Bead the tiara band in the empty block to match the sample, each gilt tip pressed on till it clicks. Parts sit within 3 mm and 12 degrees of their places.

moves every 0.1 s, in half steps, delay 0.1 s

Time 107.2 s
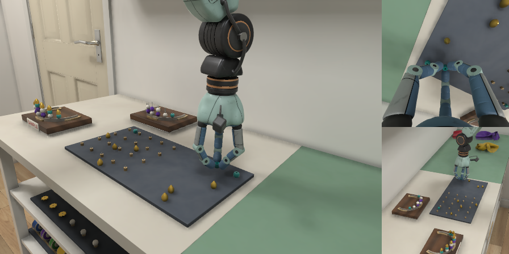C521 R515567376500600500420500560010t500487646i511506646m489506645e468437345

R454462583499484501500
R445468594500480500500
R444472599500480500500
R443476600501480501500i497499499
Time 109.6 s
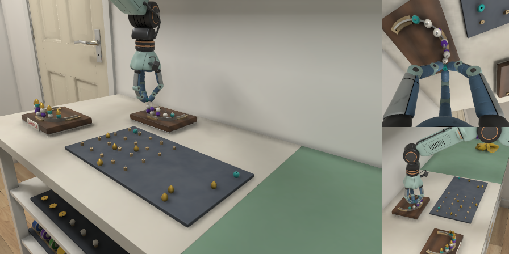C521 R465558463500600500400500503009t500487646i511506646m489506646e439465385

R500508500
R500508500
R500510500
R500510500
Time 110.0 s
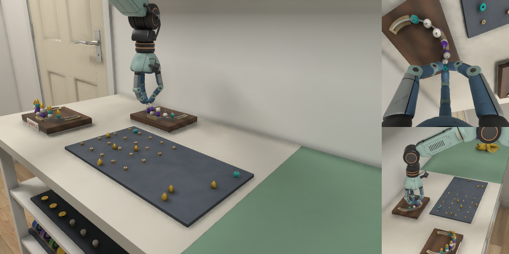C521 R465559463500600500400500504009t500487646i511506646m489506646e439466386

R500510500
R500510500
R500510500
R500508500t500501500i498499499
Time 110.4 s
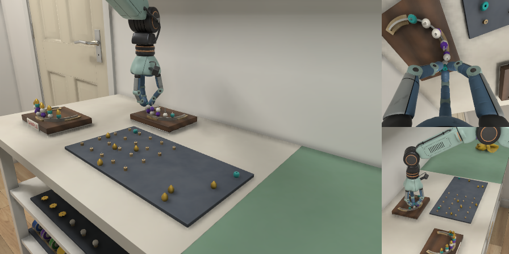C521 R465561463500600500400500504009t500487646i511506646m489506646e439467386

Ri499500500m501500500
R500502500t500499500i501501500m499501500
Rt500497500i503502500m497502500
hold
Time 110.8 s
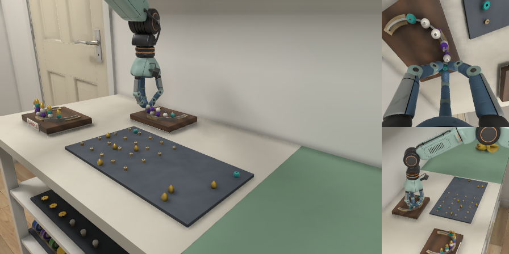C521 R465562463500600500400500504011t500486646i511507646m489507646e439468386

hold
Rt500499500i502501500m498501500
Rt500499500i502501501m498501501
Rt500499500
hold
Rt500499500
R500498500
R500484500
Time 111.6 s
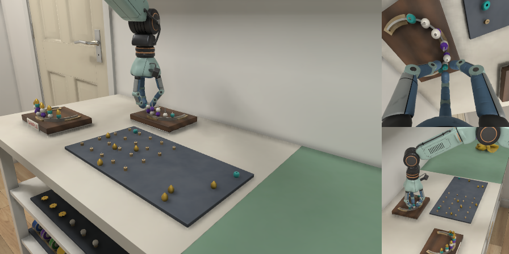C521 R465562463500600500400500504019t500482646i515509647m485509647e439468386

R503468494t500498500i502501500m498501500
R514462477500502500500
R530466457500504500500
R550474431500506500500
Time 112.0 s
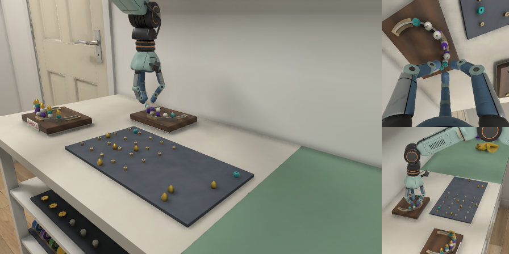C521 R466557461500600500400500504022t500481646i516510647m484509647e440462384

R559486413500508500500
R565494404497508500500
R567498401497508500500
R569500402500508500500
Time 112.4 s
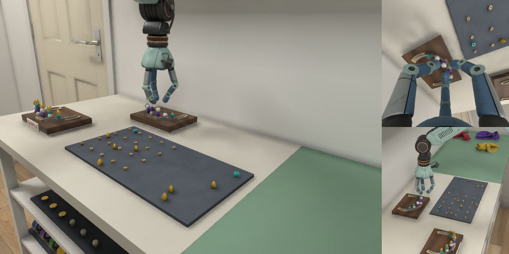C521 R479553444500600500400500510023t500480646i517510647m483510647e446448374

R570502398500508500500
R567506401499508499500
R569508402497508500500
R569508402497508500500
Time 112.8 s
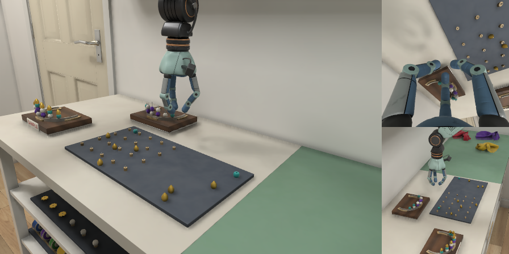C521 R495554419500600501401500516024t500480646i517510647m483510647e455438361

R569510400499508499500
R567512401499508499500
R569514400499508499500
R566518402500508500500
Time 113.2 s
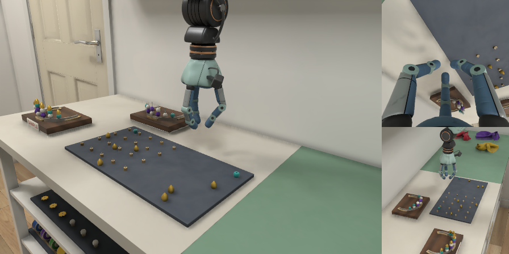C521 R509556400500600500402500522024t500480646i517510647m483510647e461436354

R560522411500508500500
R555524423499508499500
R541524440499506499500
R527524460
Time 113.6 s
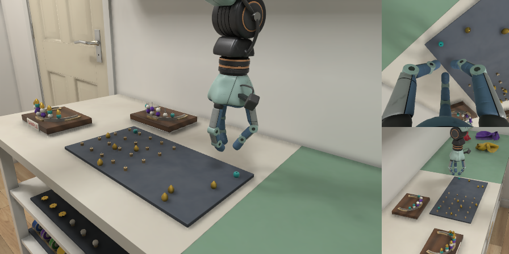C521 R522560380500600501404500528024t500480646i517510647m483510647e469438345

R517524477
R507512490
hold
R500500500
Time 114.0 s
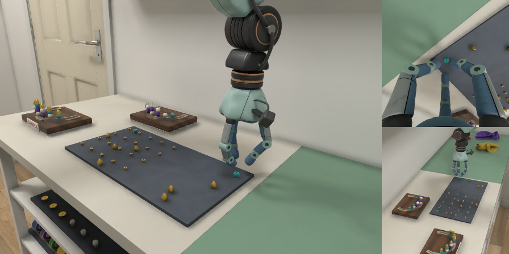C521 R526565374500600500404500529024t500480646i517510647m483510647e472440343

hold
R499502501
R499512501
R497522500
R497528500
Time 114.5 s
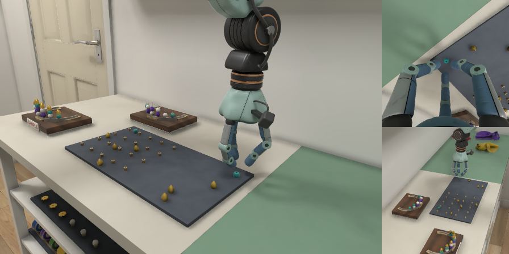C521 R526566374500600500404500529024t500480646i517510647m483510647e473441344

R499526501
R499522501
R500516500500502500500
R500510500
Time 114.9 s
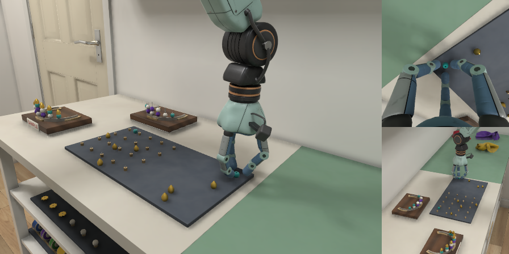C521 R526571374500600500404500529024t500480646i517510647m483510647e474444345

R500506500500500500500
R500504500
Rt500504500i496498500m505498500
hold
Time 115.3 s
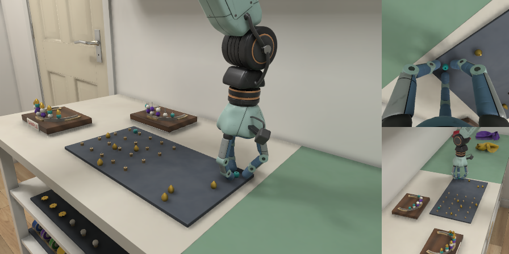C521 R526573374500600500404500529023t500480646i517510646m483509647e475445345

Rt500504500i496498500m504498500
Ri497498499m503498499
Rt500503499i496498498m504497498
Rt500503499i496498498m504497498
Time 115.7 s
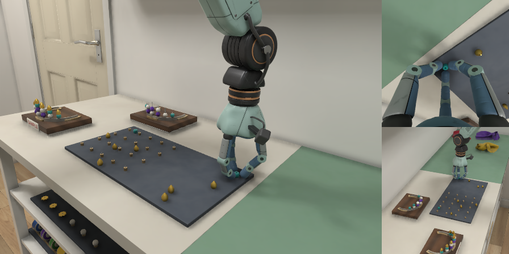C521 R526573374500600500404500529014t500485646i513508646m488507646e475445345

hold
hold
hold
hold
R499486501
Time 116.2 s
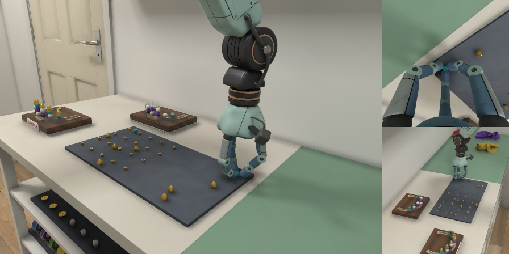C521 R526573374500600500404500529010t500486646i511507645m489506645e475445345

R496470504
R485458524
R471456550
R455460576
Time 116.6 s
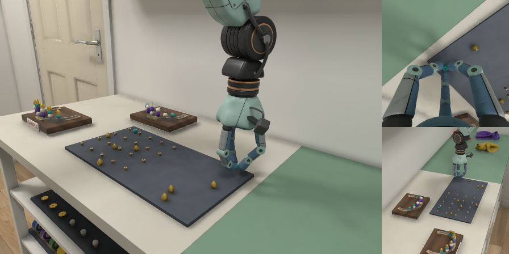C521 R525567376500600500404500529010t500486646i511507645m489506645e472441345

R445466594
R438470605
R437476609
R437482609
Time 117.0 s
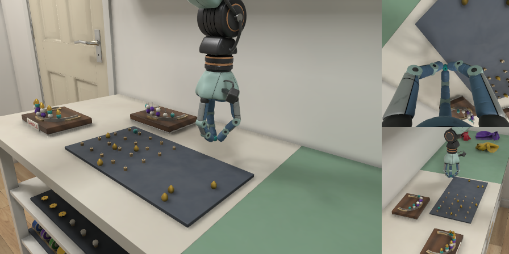C521 R513559396500600500404501529010t500486646i511507645m489506645e464438353

R436484610
R436486610501500501500
R434490609m503500499
R437494606
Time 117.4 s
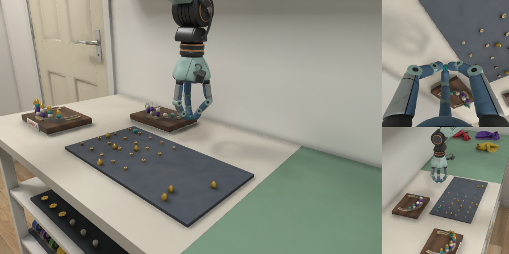C521 R499556420500600499404501529010t500486646i511507645m489506645e456442363

R441498602
R447502593m502499499
R458506573
R470512552
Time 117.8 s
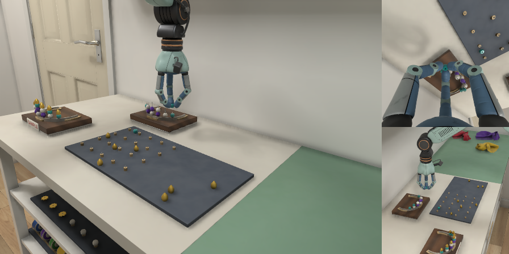C521 R486555442500600499404501529010t500486646i511507645m490507645e449451374

R482514530
R492510514
hold
hold
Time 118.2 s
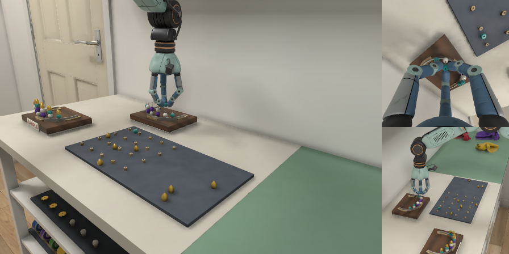C521 R482557450500600500404500529010t500486646i511507645m490506645e447457379

Rm502498499
hold
R500502500
R500506500m502499499
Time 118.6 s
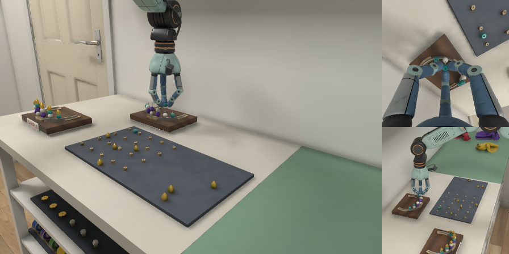C521 R481557450500600500404500529010t500486646i511507645m490506645e447457378

R500508500
R500510500
R500510500
R500510500
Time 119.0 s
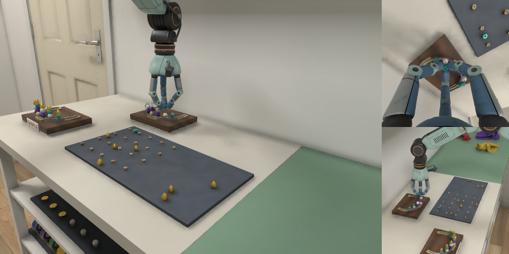C521 R481559450500600500404500529010t500486646i511507645m490506645e448458379

R500510500
R500510500
R500510500
R500508500i499499500
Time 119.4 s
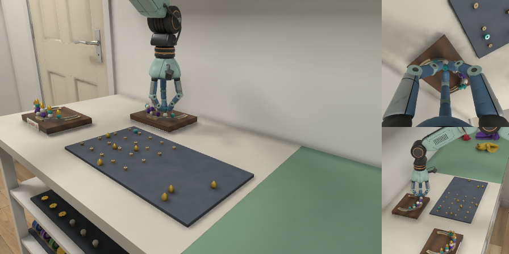C521 R481561450500600500404500529010t500486646i511507645m490506645e448459379

Rt500501500m501500500
Rt500499500i501501500m499501500
R500500500t500497500i502501500m498501500
hold
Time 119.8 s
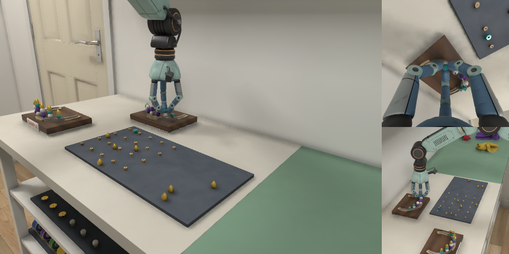C521 R481562450500600500404500529011t500486646i512507646m489506646e448460379

Rm498501500
Rt500499500i501501500m497502500
Ri502501501m497502501
Rt500499501
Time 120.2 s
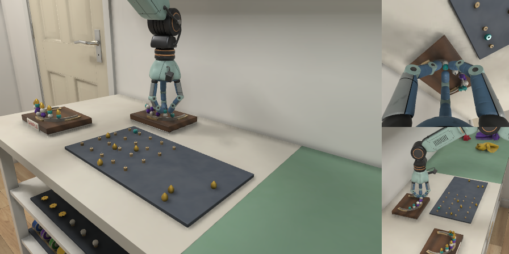C521 R481562450500600500404500529016t500483646i513508646m487508645e448460379

hold
hold
R500484500
R497468497t500498499i502501500m498501500
R481464482500496500500
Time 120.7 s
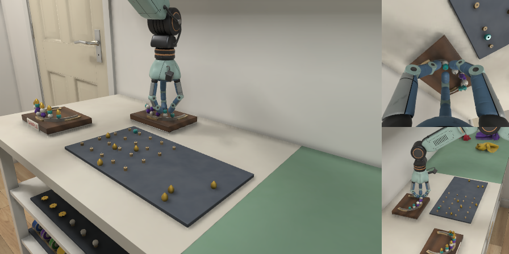C521 R482561450500600500404500529019t500482647i515509646m485509646e448459379

R460472464500490500500t500499500
R441490449500486500500
R429510438499484501500
R434526442499486501500
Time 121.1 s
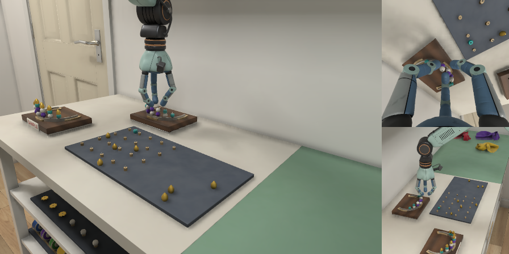C521 R474555443500600501403500523023t500481647i517510646m483510646e444447374

R448534456500490500500
R468534472500492500500
R484528488499496501500
R494518494
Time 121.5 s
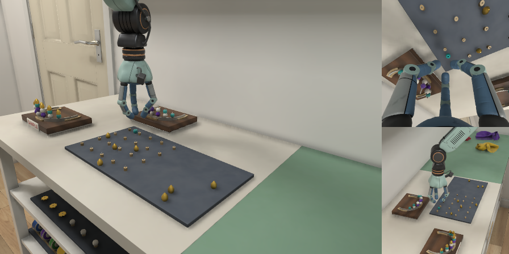C521 R462562433501600501401500514023t500481647i517510646m483510646e439440372

R499506499
hold
hold
R500512500
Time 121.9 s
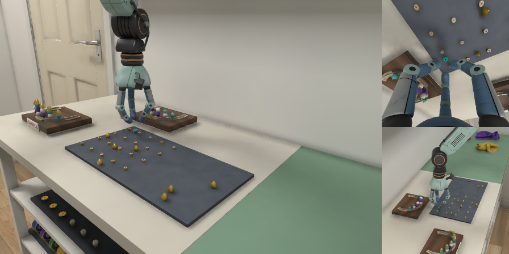C521 R461564432500600500401500514023t500481647i517510646m483510646e439441372

R501524499
R501530496
R501528496
R501524499
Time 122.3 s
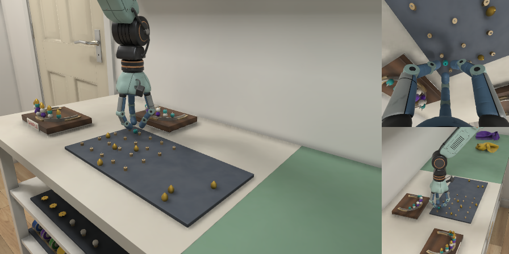C521 R461569431500600500401500514023t500481647i517510646m483510646e440443374

R500518500
R500512500
R500508500
hold
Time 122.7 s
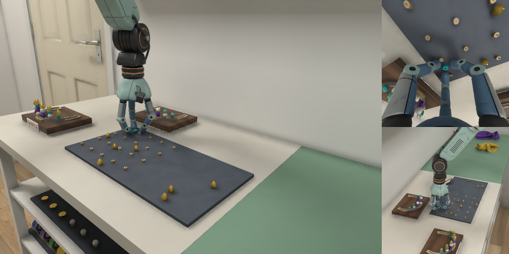C521 R462573431500600500401500514022t500481647i517510646m483510646e441446375

Rt500505500i496498500m504498500
hold
Ri496498500m504498500
Rt500502499i497498499m503498499
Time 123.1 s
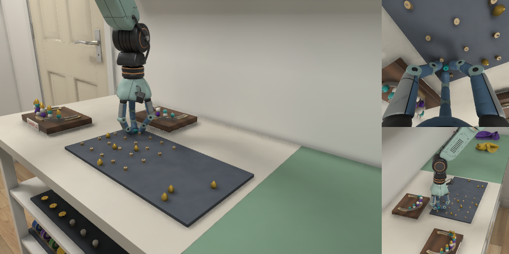C521 R462573431500600500401500514015t500485647i513508646m487508646e441446375

Rt500503498i496497498m504498498
Rt500503499
hold
hold
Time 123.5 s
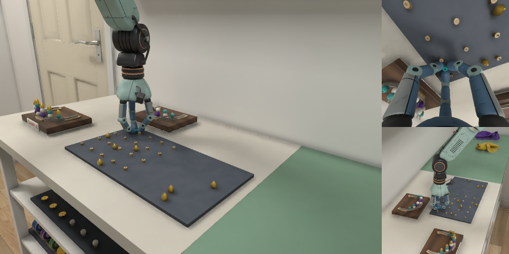C521 R462573431500600500401500514010t500487645i511506645m489507645e441446375

Rm502498499
hold
hold
R499490501
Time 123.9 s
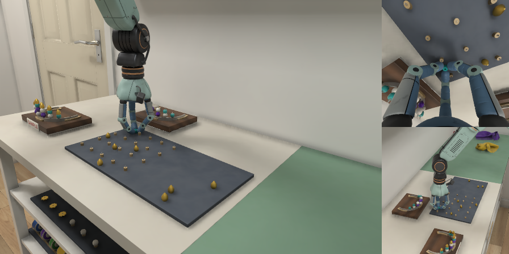C521 R462573431500600500401500514010t500487646i511506645m489507645e441446375

R499474501500498500500
R503454508500490500500i498499499
R507442515500480500500t500502499m501499500
R515440534500462500500
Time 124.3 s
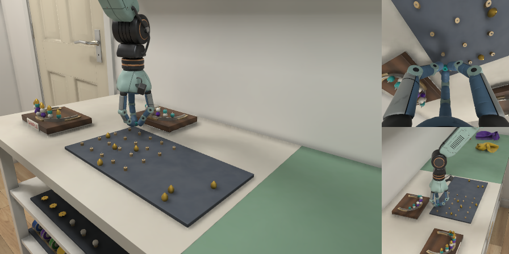C521 R462565433500600500400500509010t500487646i511506645m489506645e440443374

R519448546499446499500m502499499
R522458552499440499500
R524468553500438500500
R524480553500440500500t500502499
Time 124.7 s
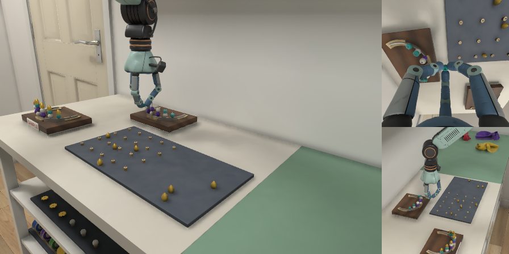C521 R466555443500600500405500469010t500487646i511506645m489507645e440443374

R522486552500440500500
R516498541500452500500
R513508527501468499500
R507508513501484499500
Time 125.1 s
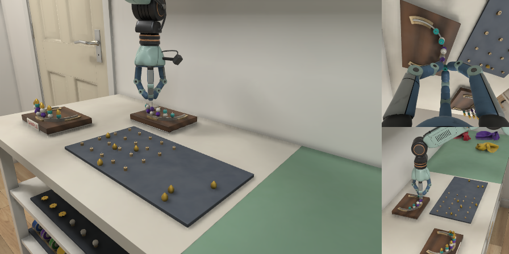C521 R470553452500600499424499435010t500487646i511506645m489507645e442452379

R501502504
hold
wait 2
R500502500
R499506501
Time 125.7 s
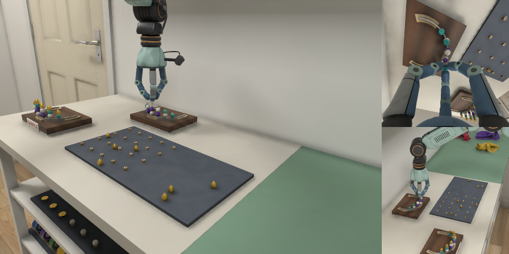C521 R471554454500600500427500432010t500487646i511506645m489507645e442454380

R499508501
R500508500
R500510500
R500510500
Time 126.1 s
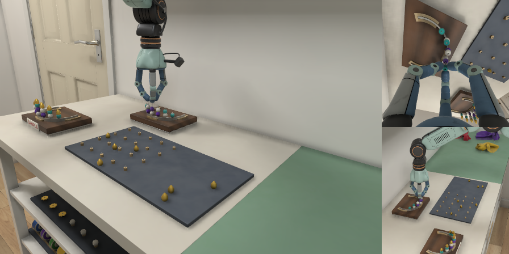C521 R471555454500600500427500432010t500487646i511506645m489507645e442455380

R500510500
R500510500
R500510500
R500508500i499499500m501500500
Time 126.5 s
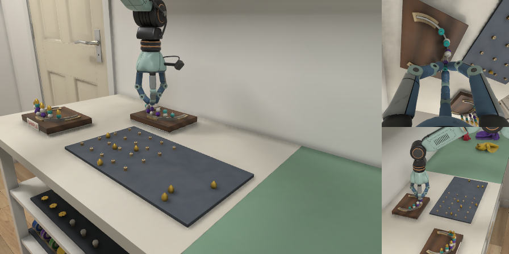C521 R471557454500600500427500432010t500487646i511506645m489507645e442456380

R500506500t500501500i499500500
Rt500499500i501501500m499500500
Rt500497500i502501500m498501500
hold
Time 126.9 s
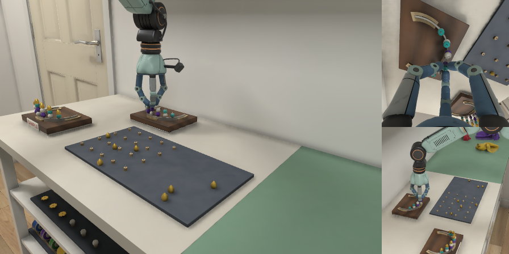C521 R471559454500600500427500432011t500487646i511507646m489507646e442457381

Rt500498500
Rt500498500i502501500m498501500
Rt500498501i502501501
Rm498501501
hold
Ri501500500
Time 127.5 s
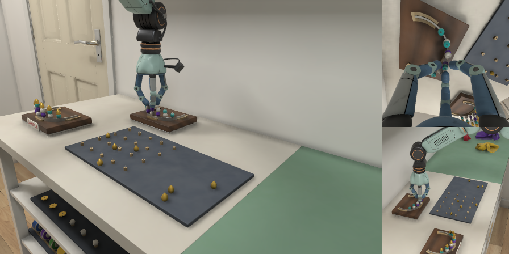C521 R471559454500600500427500432019t500482647i515509646m485509646e442457381

R500496500t500498500i502501500m498501500
R500482500
R501470493
R515472467500506500500
R530480437500512500500
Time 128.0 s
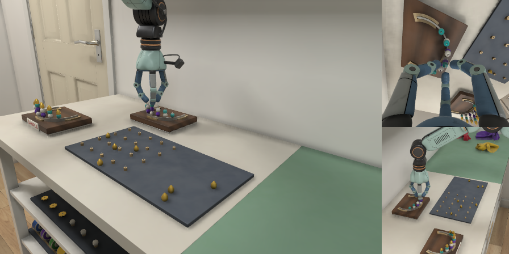C521 R471555453500600500427500432022t500481647i517510646m483510646e442454380

R541488411500518500500
R547494396500522500500
R551500389499522501500
R551504389499522501500
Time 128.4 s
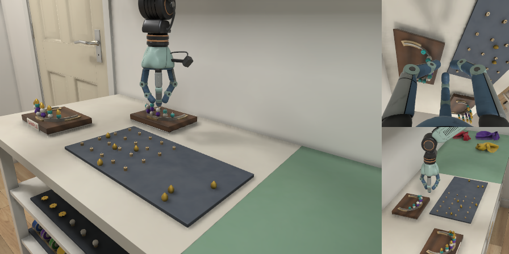C521 R479552435500600501419501442023t500480647i517510647m483510646e446441369

R553504387497522500500
R553506384499522499500
R553508387500522500500
R553510387499522501500
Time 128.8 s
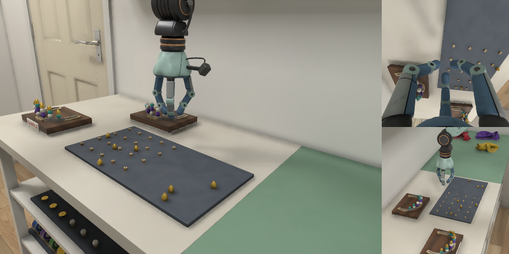C521 R491553410500600501410500456023t500480647i517510647m483510646e451432357

R554514386497522500500
R553516387499522499500
R549520392499522499500
R549522394499520499500
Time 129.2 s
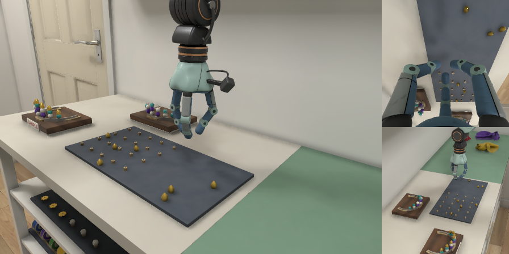C521 R502556386500600501404500472023t500480647i517510647m483510646e458428347

R543524409497518500500
R534526427497514500500
R522528451499510499500
R512524473
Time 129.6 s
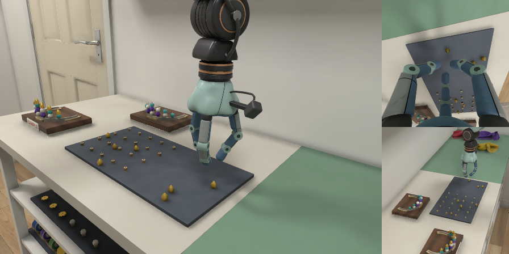C521 R512561366500600500401500485023t500480647i517510647m483510646e465429339

R505514489500502500500
hold
hold
hold
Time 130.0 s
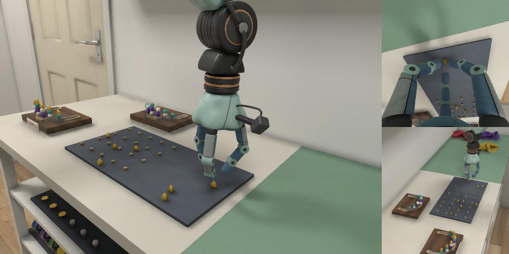C521 R513564362500600500401500488023t500480647i517510647m483510646e467431338

R500512503
R499524504
R499528504
R500526503
